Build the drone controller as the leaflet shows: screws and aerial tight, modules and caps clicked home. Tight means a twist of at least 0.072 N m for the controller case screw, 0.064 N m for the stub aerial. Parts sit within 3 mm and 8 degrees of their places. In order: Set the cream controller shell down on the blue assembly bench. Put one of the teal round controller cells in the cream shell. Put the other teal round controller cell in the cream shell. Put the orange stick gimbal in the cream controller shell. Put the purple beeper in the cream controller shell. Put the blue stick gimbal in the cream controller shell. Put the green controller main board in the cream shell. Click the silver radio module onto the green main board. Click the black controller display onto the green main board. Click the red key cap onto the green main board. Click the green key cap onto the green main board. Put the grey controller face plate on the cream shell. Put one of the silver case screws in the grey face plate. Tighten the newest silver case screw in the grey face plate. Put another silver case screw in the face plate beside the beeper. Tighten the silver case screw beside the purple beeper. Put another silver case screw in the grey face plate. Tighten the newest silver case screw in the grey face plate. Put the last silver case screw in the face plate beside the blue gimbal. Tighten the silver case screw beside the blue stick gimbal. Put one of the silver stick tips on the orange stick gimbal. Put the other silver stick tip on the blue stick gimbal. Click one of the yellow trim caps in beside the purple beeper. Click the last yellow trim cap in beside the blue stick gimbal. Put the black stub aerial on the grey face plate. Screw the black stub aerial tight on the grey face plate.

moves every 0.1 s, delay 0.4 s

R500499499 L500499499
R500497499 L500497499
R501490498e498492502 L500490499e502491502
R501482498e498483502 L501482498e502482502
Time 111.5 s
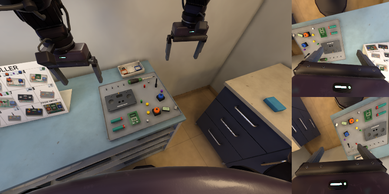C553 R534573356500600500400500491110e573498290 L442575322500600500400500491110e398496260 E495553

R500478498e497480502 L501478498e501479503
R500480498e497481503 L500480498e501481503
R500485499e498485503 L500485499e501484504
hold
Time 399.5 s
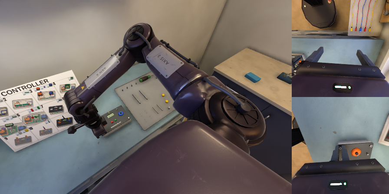C551 R439653308500600500450500586008e495545339 L398608230500600500415500447110e394526158 E454552

R501501500500558500500
R501501500500559500500
R501501500500559500500e502512500
R501501500501558500500e498500499
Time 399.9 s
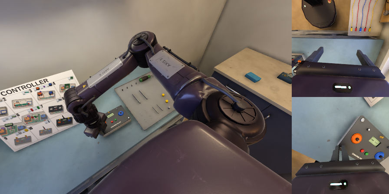C551 R439653308500600500535500594008e497551340 L398608231500600500415500447110e394526158 E454552

R501501501501558500500
R501501501500558500500e500500500
R501501500500559501500e500500500
R502501500501559500500e498499499
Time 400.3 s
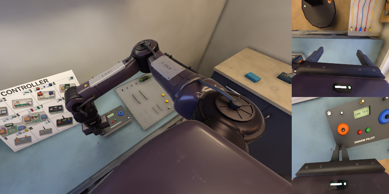C551 R439653308500600500591500542008e499558341 L398608231500600500415500447110e394526158 E454552

R502501500500558500500
R502501500500558500500e500500500
R502501500500558500500e500499500
R502501500500558500500e498499499
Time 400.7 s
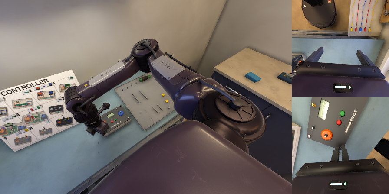C551 R439653308500600500584500446008e499557341 L398607231500600500415500447110e394526159 E454552

R502501500500558500500e500501500
R502501500500554500500
R502501500500533500500
R502501500500511500500
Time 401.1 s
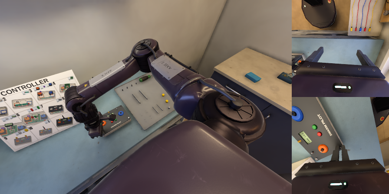C551 R439653308500600500511500401008e499557341 L398607231500600500415500447110e394526158 E454552

hold
hold
hold
hold
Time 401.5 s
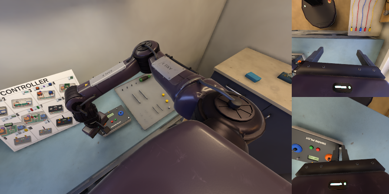C551 R439652308500600500451500413008e500559341 L398607231500600500415500447110e394525158 E454552

hold
R502501500500500500510
R502501500500500500507
hold
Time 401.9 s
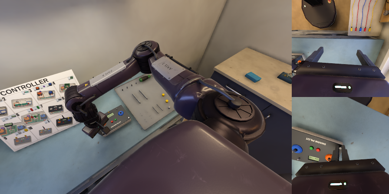C551 R439653308500600500450500413008e500559341 L398607231500600500415500447110e394525158 E454552

hold
hold
R501499500
R501499500500496500500
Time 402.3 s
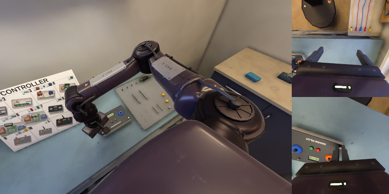C551 R439653308500600500450500414008e500559341 L398607231500600500415500447110e394525158 E454552

R501499500500475500500
R501499500500454501500e496488499
R501498500500445501500
R501498500500443500500
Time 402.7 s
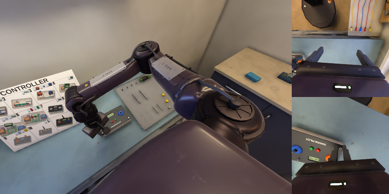C551 R439653308500600500451500413015e500559341 L398607231500600500415500447110e394525158 E454552

R502499500500443500500e493486498
R502499500500443500500
R501498500500443500500
R501499500500443500500e492484495
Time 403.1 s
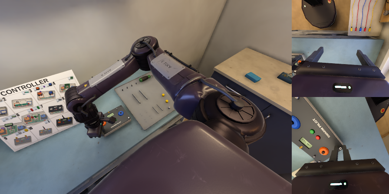C551 R439653308500600500517500401015e499555341 L398607230500600500415500447110e394525158 E454552

R501499500500443500500
R501499500500443500500
R502499499500443500500
R501498500500443501500e494482493
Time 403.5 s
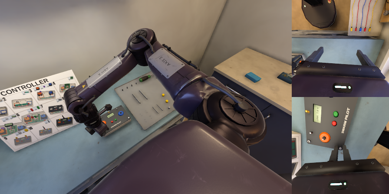C551 R439653308500600500587500450015e497549340 L398608230500600500415500447110e394526158 E454552

R502499500500443500500
R502499500500443500500
R501499500499443500500e496493496
R501499500499443500500e497496497
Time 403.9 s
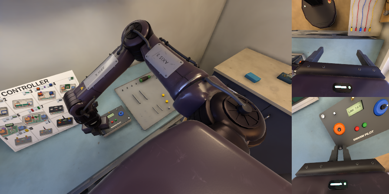C551 R439653308500600500594500535015e494543338 L398608230500600500415500447110e394526158 E454552

R501500500500443500500e498498498
R502500500500443500500e500503501
R502500500500443500500e501504502
R501500500500443500500e498501499
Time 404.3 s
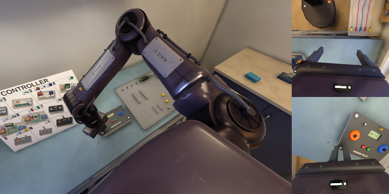C551 R439652308500600500532500595015e491536335 L398608231500600500415500447110e394526159 E454552

R501500500500443500500e499499499
R501499500500443500500e500499500
R502500500500443500500e499502500
R501500500500447500485
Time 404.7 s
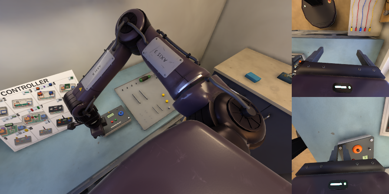C551 R439653308500600500448500585015e491536335 L398608231500600500415500447110e394525158 E454552

R501500500499468500500
R501499500500489500500
hold
hold
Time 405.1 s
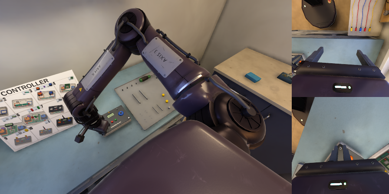C551 R439653308500600501401500515015e491536334 L398608231500600500415500447110e394526158 E454552

hold
R502499500500504500500
R502499500500525500500
R502499500500547500500
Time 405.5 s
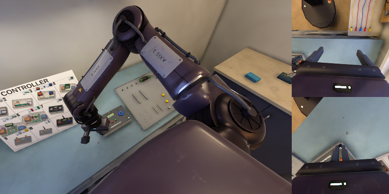C551 R439653308500600501400500496008e490534333 L398608231500600500415500447110e394526158 E454552

R501499500500556500500
R501499500500557501500
R501499500500557501500
R501499500500558500500
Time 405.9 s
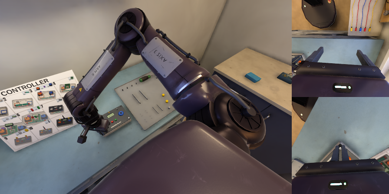C551 R439653308500600500403500522008e491535334 L398608231500600500415500447110e394526159 E454552

R501499500500558500500e503514503
R501500500500557501500
R501500500500557501500
R501499500500558500500
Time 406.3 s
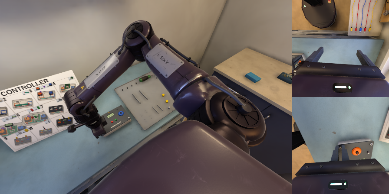C551 R439653308500600500455500589008e494543338 L398608231500600500415500447110e394526158 E454552

R501499500500558500500
R502500500500558500500e502511501
R502500500500557500500
R502500500500557500500
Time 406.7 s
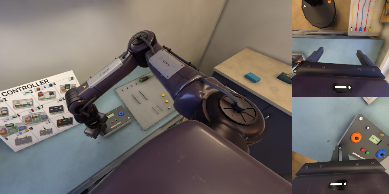C551 R439654308500600500541500591008e497551340 L398608230500600500415500447110e394526159 E454552

R502500500500558500500e499505499
R502500500500558500500
R502500500500557500500e498500499
R502500500500557500500e497497499
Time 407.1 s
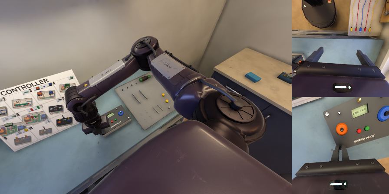C551 R439653308500600500597500526008e499555341 L398607231500600500415500447110e394526158 E454552

R502500500500557500500e497496499
R502500500500558500500
R502500500500558500500e498499499
R502500500500558500500
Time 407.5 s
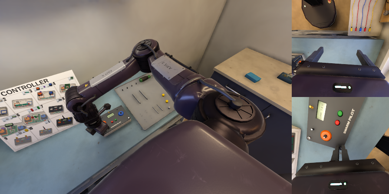C551 R439653308500600500581500441008e500557341 L398608230500600500415500447110e394525158 E454552

R502500500500558500500e500509499
R502500500500554500500
R502500500500533500500
hold
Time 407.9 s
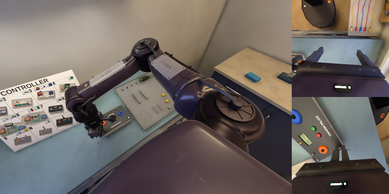C551 R439653308500600500506500400008e499557341 L398607231500600500415500447110e394526158 E454552

hold
R502500500500500500500
hold
hold
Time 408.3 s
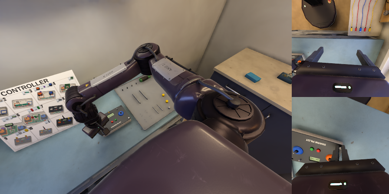C551 R439653308500600500446500416008e501561341 L398608230500600500415500447110e394526158 E454552

hold
hold
R502500500500500500510
R502500500500500500507
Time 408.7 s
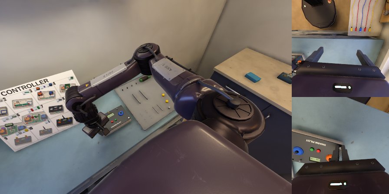C551 R439653308500600500446500416008e501561341 L398608231500600500415500447110e394526158 E454552

hold
hold
hold
hold
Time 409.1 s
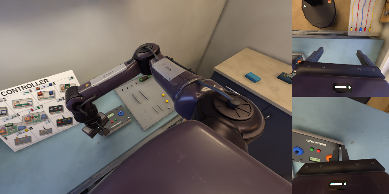C551 R439653308500600500446500416008e501561341 L398608231500600500415500447110e394526158 E454552

R500499499500497500500
R500499499500478500500
R501499500500455500500e495488499
R502498500500445500500
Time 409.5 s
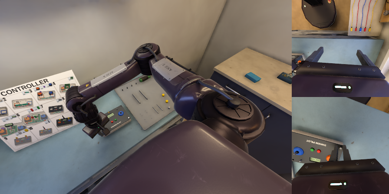C551 R439653308500600500446500416015e501561341 L398608231500600500415500447110e394526158 E454552

R501498500500443500500
R501499500499442500500e495487498
R501499500500442500500
R501499500500443500500
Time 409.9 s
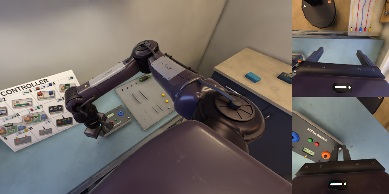C551 R439653308500600500488500401015e499558341 L398607230500600500415500447110e394525158 E454552

R502499500500443500500e495485497
R501499500500443500500
R501499499500442500500e494484496
R501499500499442500500
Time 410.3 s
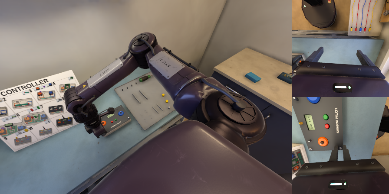C551 R439653308500600500570500428015e498552340 L398608231500600500415500447110e394526158 E454552

R501499500499443500500e493484494
R502500500500443500500
R501499500500442501500
R501499500500442501500
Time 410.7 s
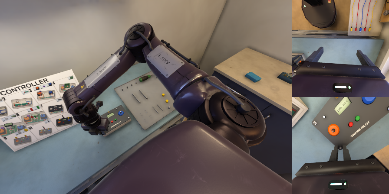C551 R439652308500600500600500509015e495545339 L398607231500600500415500447110e394526158 E454552

R502499500500443500500e494492494
R502500500500443500500e496495496
R501500500500443500500e498498498
R501499500500442500500e499503500
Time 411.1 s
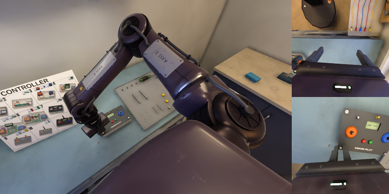C551 R439653308500600500556500583015e492539336 L398608231500600500415500447110e394526158 E454552

R501499500499442500500e500504501
R502500500499443500500e499500499
R502500500500443500500e499500499
R501499500500443500500e498502499
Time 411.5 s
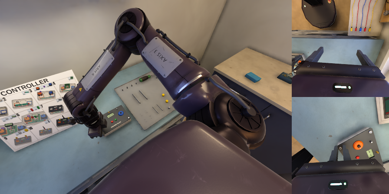C551 R439653308500600500472500596015e491535334 L398607231500600500415500447110e394525158 E454552

R501500500500446500485e499501500
R501500500500464500500
R502500500500487500500
hold
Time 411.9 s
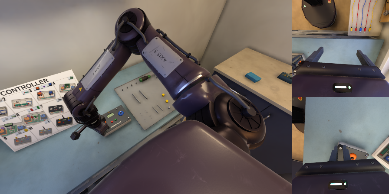C551 R439652308500600500408500539015e491535334 L398607231500600500415500447110e394525158 E454552

R502499500500503500500
R501499500500522500500
R501499500500545500500
R501499500500556501500
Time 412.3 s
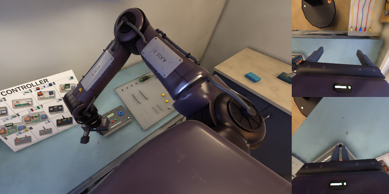C551 R439653308500600500400500497008e491535334 L398608231500600500415500447110e394526158 E454552

R501500500500557501500
R501499500500557500500
R502500500500558500500
R502500500500558500500
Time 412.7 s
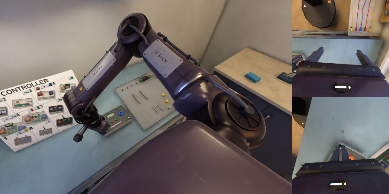C551 R439653308501600500409500542008e492538336 L398608231500600500415500447110e394526158 E454552

R502500500500557500500e505515503
R502500500500557500500
R502500500500558500500
R501500499500558500500e502512501
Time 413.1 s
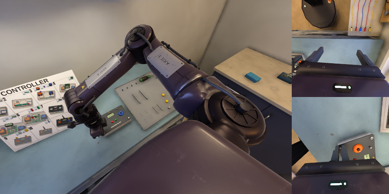C551 R439653308500600500476500597008e496546339 L398608231500600500415500447110e394526158 E454552

R501500499500557500500
R501500499500557500500
R501500499500558500500e499505499
R501500499500558500500
